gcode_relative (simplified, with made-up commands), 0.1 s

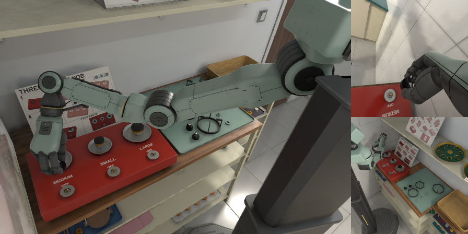R 186 669 233, -3 1 -100, -96 27 4, 26, tips 20 33 148, 31 80 150, 8 78 149, -14 52 68. Base. Camera -385 467 909, 72 -23 -65, -22 -97 9

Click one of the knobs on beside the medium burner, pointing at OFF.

G91 G1 X-1.7 Y0.3 Z0.3 A0.0 B0.0 C0.9 S11.4
